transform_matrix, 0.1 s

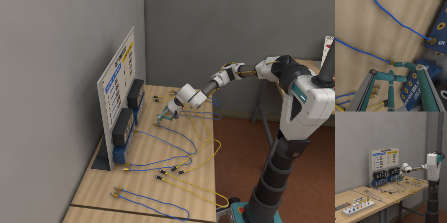R 604 -356 44, 45 -22 -87, 78 -39 50, 35, tips 0 41 169, 14 8 199, -14 8 199. Base. Camera 672 849 1052, -7 -79 -61, -100 6 3
matrix: 0.448 0.775 0.445 0.604 0.894 -0.388 -0.224 -0.356 -0.001 0.499 -0.867 0.044; gripper: 0.035; thumb: 0.000 0.041 0.169; index: 0.014 0.008 0.199; middle: -0.014 0.008 0.199
base: 0.000 0.000 0.000

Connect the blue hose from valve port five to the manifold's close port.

matrix: 0.441 0.777 0.449 0.604 0.898 -0.382 -0.220 -0.355 0.001 0.500 -0.866 0.014; thumb: 0.000 0.041 0.170; index: 0.014 0.007 0.200; middle: -0.013 0.008 0.199
